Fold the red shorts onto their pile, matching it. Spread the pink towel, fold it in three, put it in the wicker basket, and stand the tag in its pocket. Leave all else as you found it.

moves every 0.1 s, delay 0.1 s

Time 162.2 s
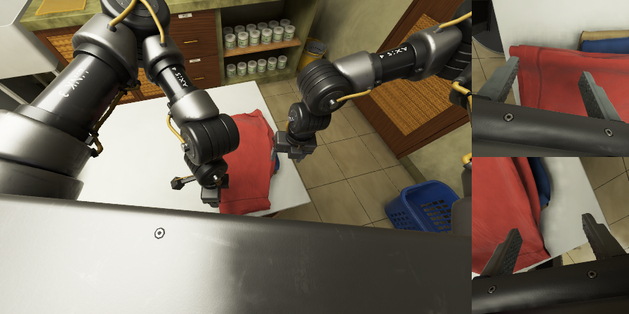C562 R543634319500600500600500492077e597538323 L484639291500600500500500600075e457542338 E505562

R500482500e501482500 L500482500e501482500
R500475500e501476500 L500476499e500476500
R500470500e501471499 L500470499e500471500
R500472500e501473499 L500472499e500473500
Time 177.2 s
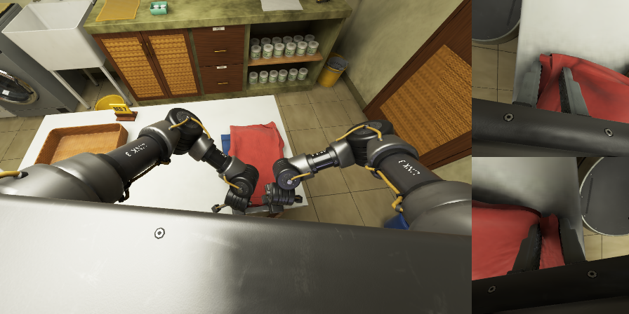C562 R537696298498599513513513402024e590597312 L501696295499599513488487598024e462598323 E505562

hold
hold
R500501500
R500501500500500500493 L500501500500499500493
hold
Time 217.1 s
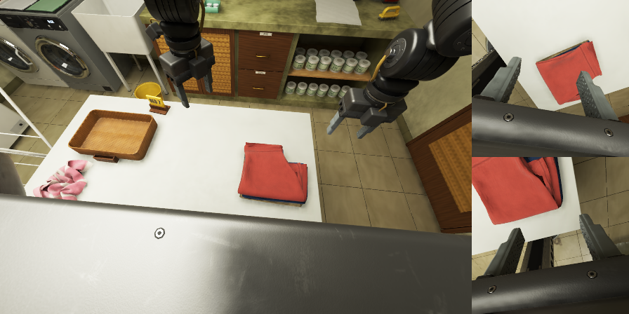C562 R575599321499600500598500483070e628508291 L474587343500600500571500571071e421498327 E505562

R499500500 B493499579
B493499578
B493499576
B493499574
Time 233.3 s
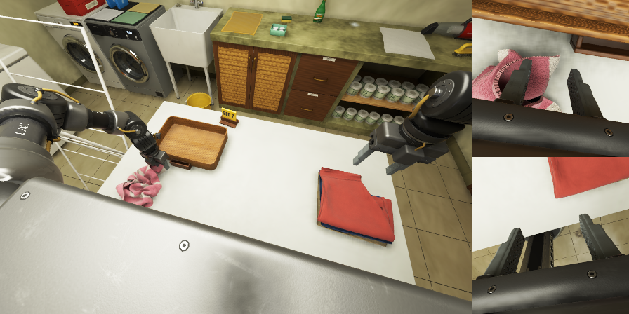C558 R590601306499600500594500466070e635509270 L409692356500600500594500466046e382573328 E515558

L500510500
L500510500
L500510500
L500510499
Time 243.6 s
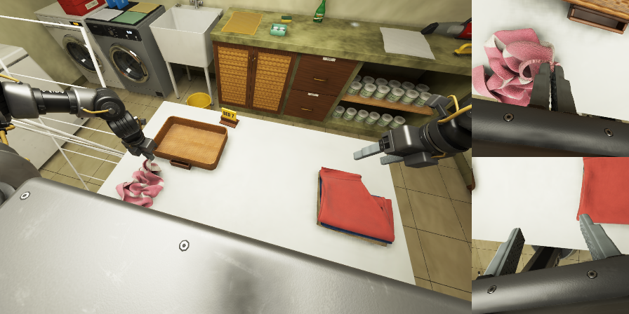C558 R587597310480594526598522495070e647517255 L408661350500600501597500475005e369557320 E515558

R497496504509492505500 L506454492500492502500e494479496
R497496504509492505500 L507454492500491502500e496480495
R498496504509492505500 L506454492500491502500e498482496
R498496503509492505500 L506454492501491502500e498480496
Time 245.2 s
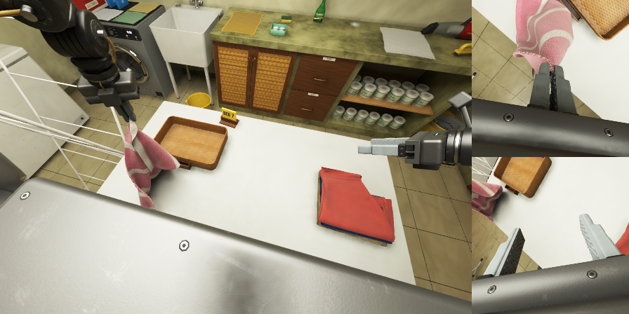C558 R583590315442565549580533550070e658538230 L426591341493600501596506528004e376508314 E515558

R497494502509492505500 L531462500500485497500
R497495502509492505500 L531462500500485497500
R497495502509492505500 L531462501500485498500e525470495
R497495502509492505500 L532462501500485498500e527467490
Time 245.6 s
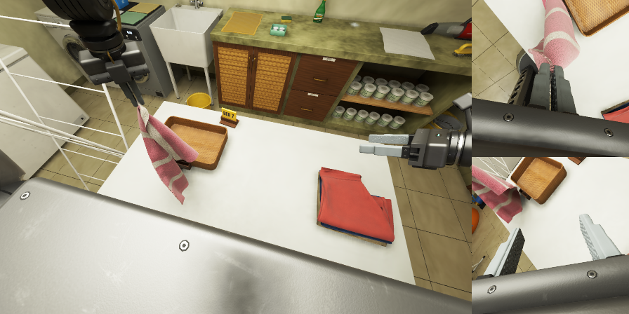C558 R582588316433555550572531562070e659542226 L439576341497600501588503547004e385498314 E515558

R498495502508492505500 L532462501500485498500e526470490
R498495501509492505500 L532463501500485498500e525476493
R497494501509493504500 L531469503500486498500e526481498
R497494502509493504500 L531478505500487499500e528485502
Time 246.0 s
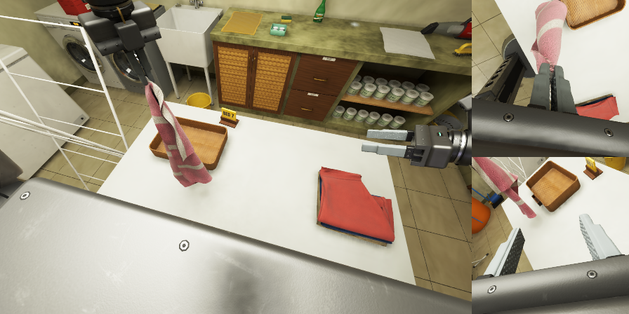C558 R580586317424544548562527573070e659544225 L451561342499600500577501564004e395486311 E515558

R497495502509492505500 L531482507500487499500e530487504
R497496502509492505500 L532483507499487500500
R498495501509492505500 L532482507500487500500e532486502
R498494501508492505500 L532482506500488500500e533483496
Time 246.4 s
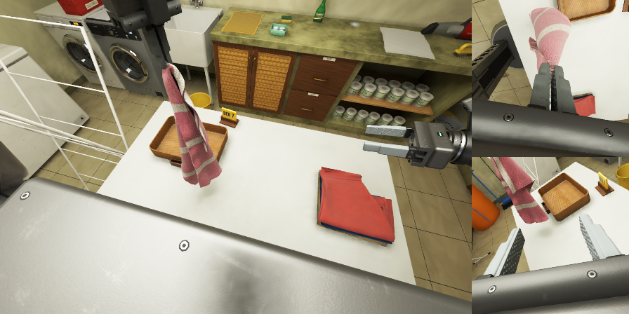C558 R579584317417534545553521582070e659546226 L464553344499600499564501576004e408480312 E515558

R498495500508492505500 L531481506500487499500e534484494
R497495500509492505500 L531481506500487499500
R497495501509492504500 L531482507500487500500
R497495502509492504500 L531482507500488500500
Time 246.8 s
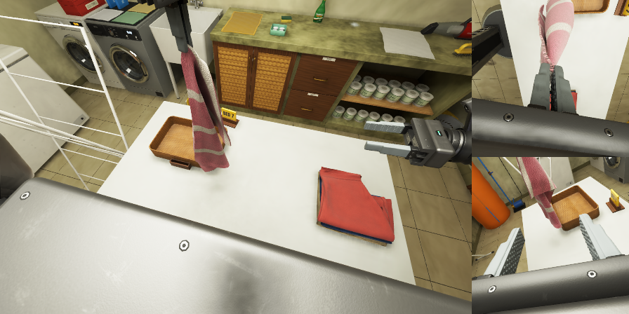C558 R578582318411523538542514590070e659547229 L476546346500600500550500586004e421474311 E515558

R498495501509492505500 L532483507500487500500e537492496
R498495500509492505500 L532482507501487500500e538490490
R498495500509492505500 L532481506501487500500e541491489
R498495500508493504500 L530482505500488500500e539495491
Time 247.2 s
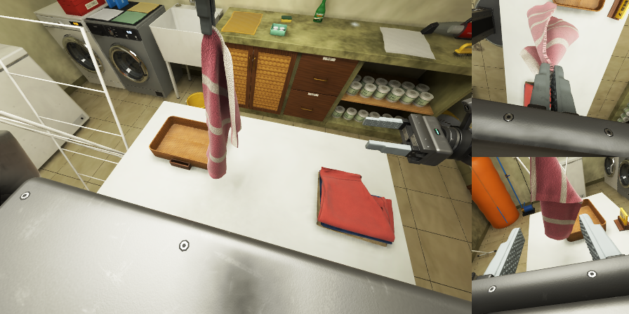C558 R578580318406514530531505595070e658549232 L489539349499600500535500594004e436471309 E515558

R499497500505495503500 L519489503500492500500e525499495
L508496502
hold
L497499500500500499500
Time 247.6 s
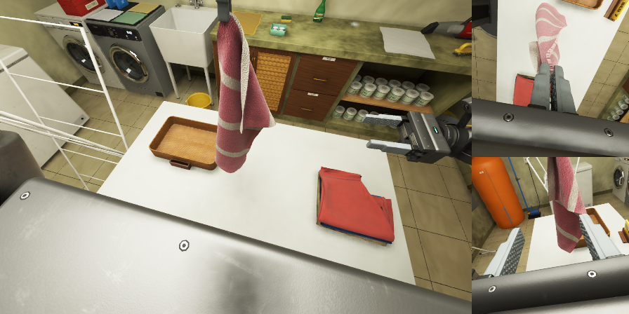C558 R577579318404508526526500597070e658550235 L496536350499600500526500597004e446470306 E515558

R498499499
hold
L501500500
hold
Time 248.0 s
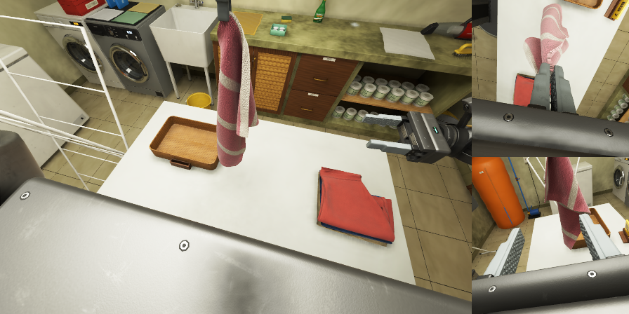C558 R577579318404509526526500597070e658550236 L495535350500600500526500597004e446470307 E515558

hold
hold
hold
hold
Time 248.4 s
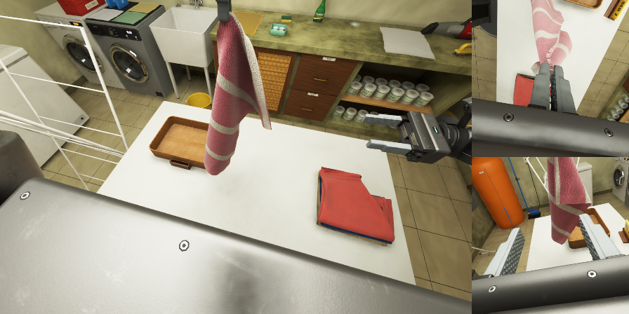C558 R577579318404509526526500597070e658550235 L495535350500600500526500597004e446470307 E515558

hold
hold
hold
hold
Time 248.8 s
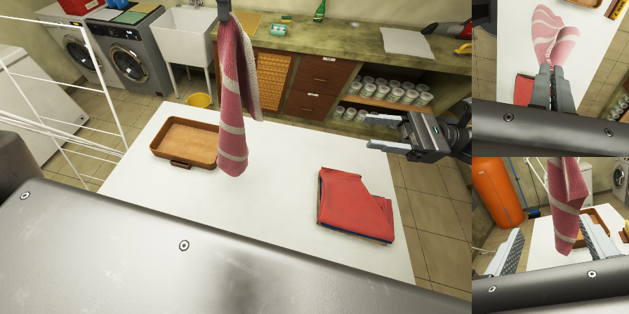C558 R577579318404509526526500597070e658550235 L495535350500600500526500597004e446470307 E515558

hold
hold
hold
hold
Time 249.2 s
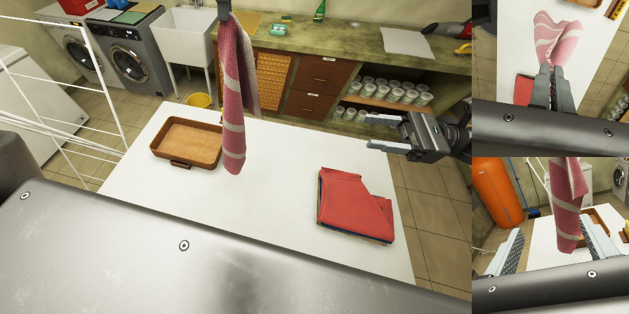C558 R577579318404509526526500597070e658550235 L495535350500600500526500597004e446470307 E515558

hold
hold
hold
hold
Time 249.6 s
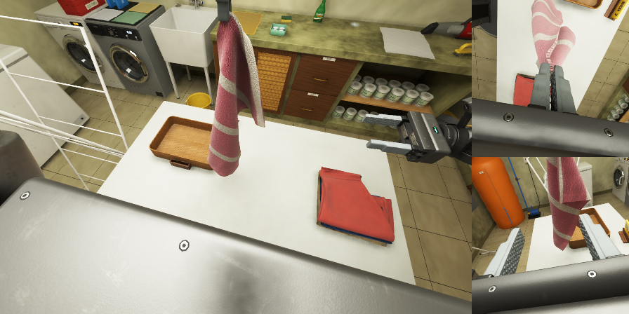C558 R577579318404509526526500597070e658550235 L495535350500600500526500597004e446470307 E515558

hold
hold
hold
hold
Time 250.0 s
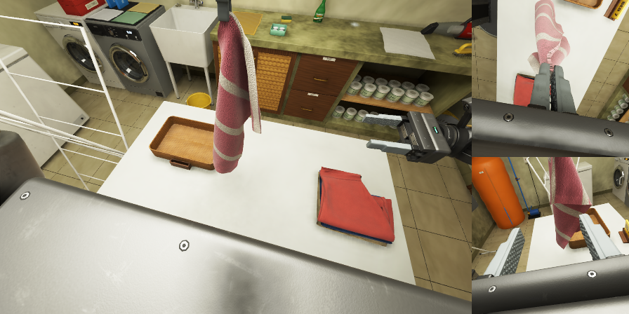C558 R577579318404509526526500597070e658550235 L495535350500600500526500597004e446470307 E515558

hold
hold
hold
hold
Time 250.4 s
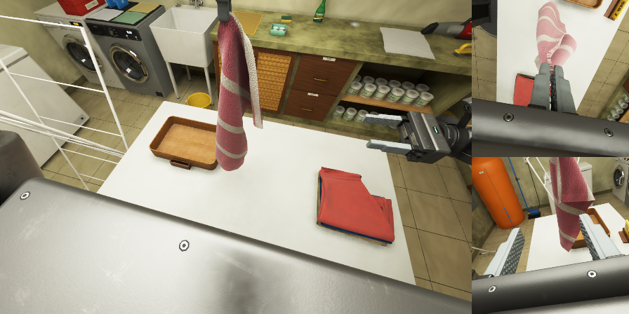C558 R577579318404509526526500597070e658550235 L495535350500600500526500597004e446470307 E515558

hold
hold
hold
hold
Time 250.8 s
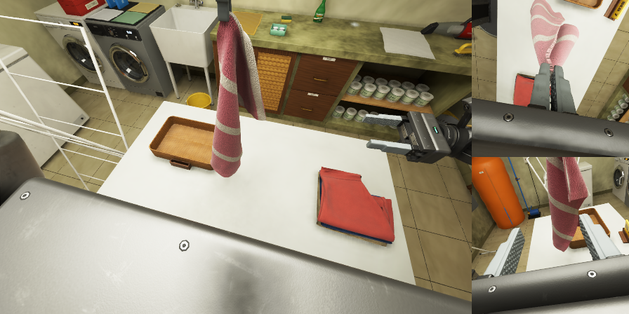C558 R577579318404509526526500597070e658550235 L495535350500600500526500597004e446470307 E515558

hold
hold
hold
hold
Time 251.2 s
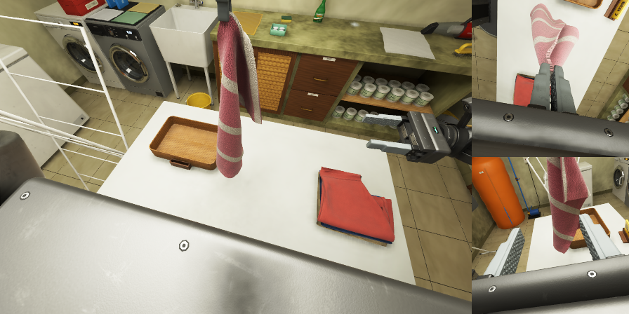C558 R577579318404509526526500597070e658550235 L495535350500600500526500597004e446470307 E515558

hold
hold
hold
hold
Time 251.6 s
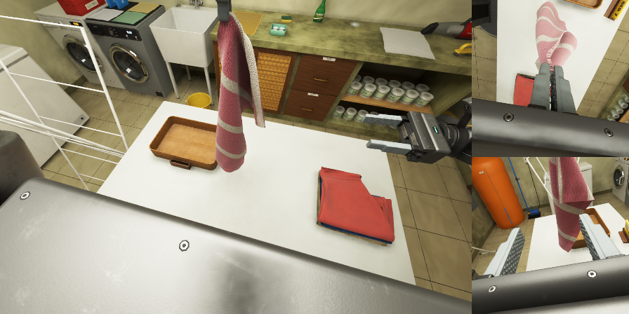C558 R577579318404509526526500597070e658550235 L495535350500600500526500597004e446470307 E515558

hold
hold
hold
hold
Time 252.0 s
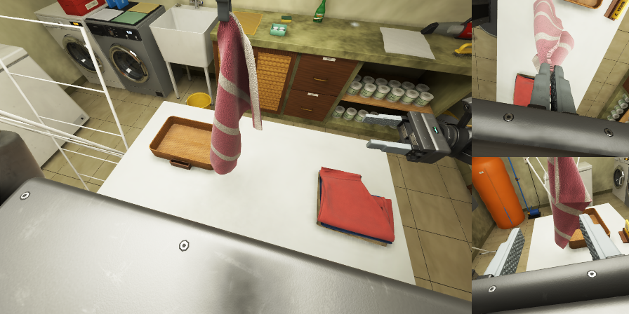C558 R577579318404509526526500597070e658550235 L495535350500600500526500597004e446470307 E515558

hold
hold
hold
hold
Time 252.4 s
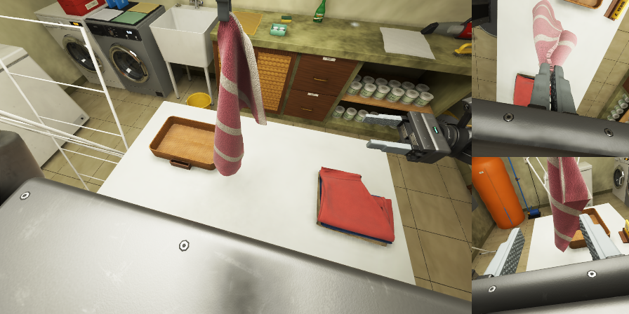C558 R577579318404509526526500597070e658550235 L495535350500600500526500597004e446470307 E515558

hold
hold
hold
hold
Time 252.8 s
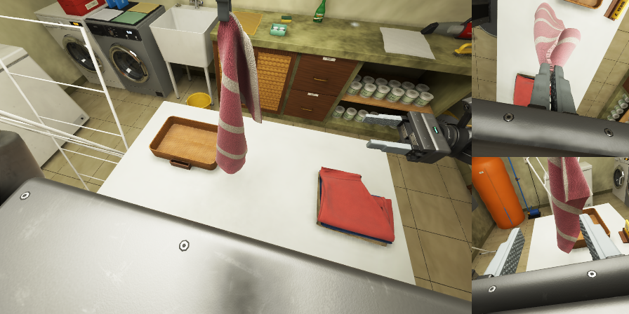C558 R577579318404509526526500597070e658550235 L495535350500600500526500597004e446470307 E515558

hold
hold
hold
hold
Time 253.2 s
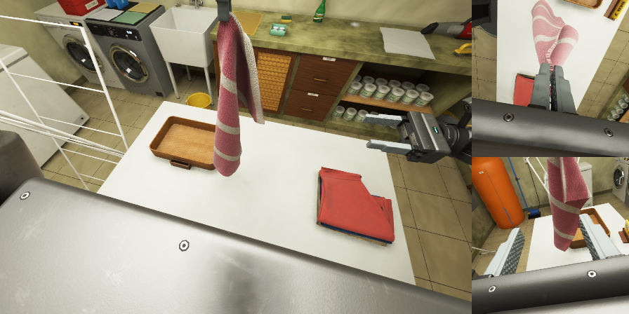C558 R577579318404509526526500597070e658550235 L495535350500600500526500597004e446470307 E515558

hold
hold
hold
hold
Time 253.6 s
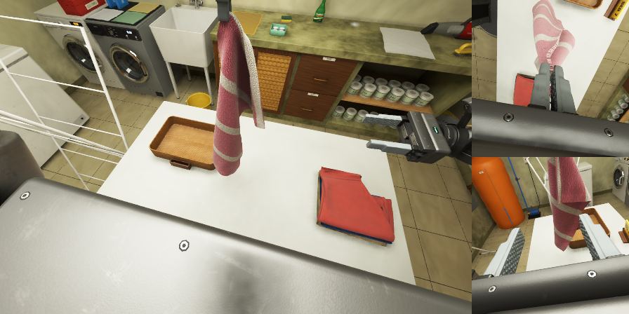C558 R577579318404509526526500597070e658550235 L495535350500600500526500597004e446470307 E515558

hold
hold
hold
hold
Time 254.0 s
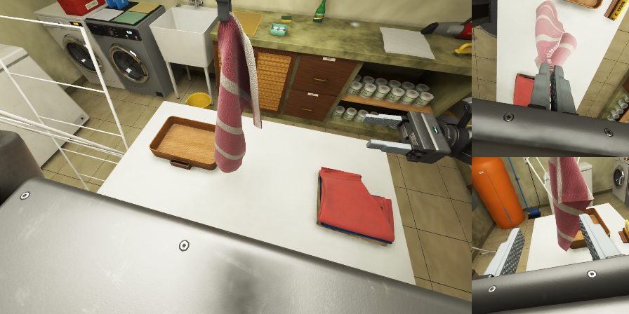C558 R577579318404509526526500597070e658550235 L495535350500600500526500597004e446470307 E515558

hold
hold
hold
hold
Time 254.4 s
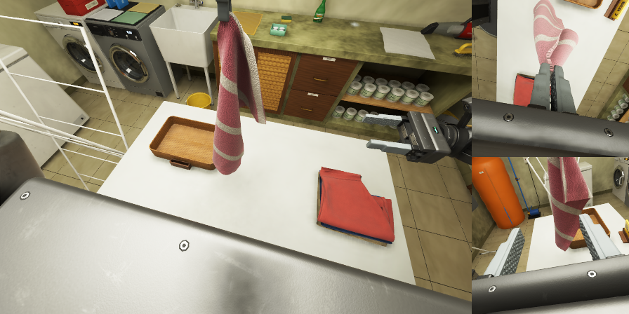C558 R577579318404509526526500597070e658550235 L495535350500600500526500597004e446470307 E515558

hold
hold
hold
hold
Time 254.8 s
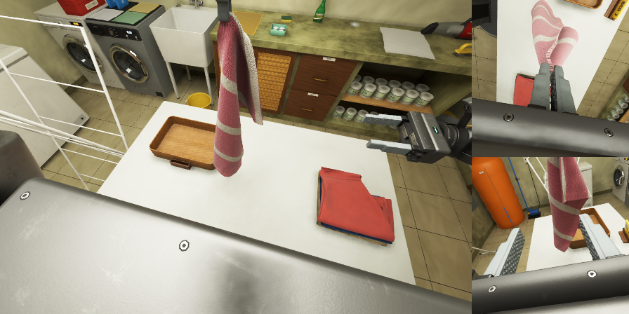C558 R577579318404509526526500597070e658550235 L495535350500600500526500597004e446470307 E515558

hold
hold
hold
hold
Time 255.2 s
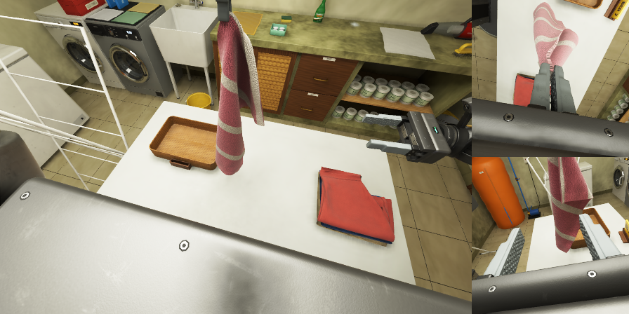C558 R577579318404509526526500597070e658550235 L495535350500600500526500597004e446470307 E515558

hold
hold
hold
hold
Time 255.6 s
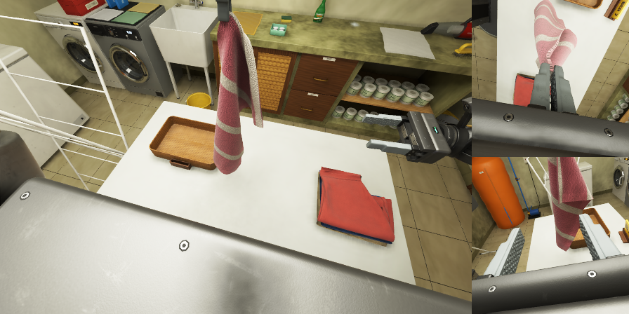C558 R577579318404509526526500597070e658550235 L495535350500600500526500597004e446470307 E515558

hold
hold
hold
hold
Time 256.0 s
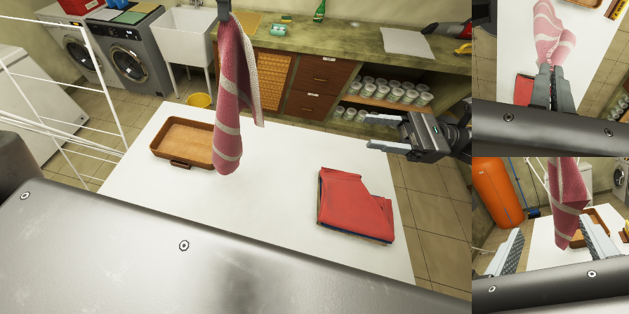C558 R577579318404509526526500597070e658550235 L495535350500600500526500597004e446470307 E515558

hold
hold
hold
hold
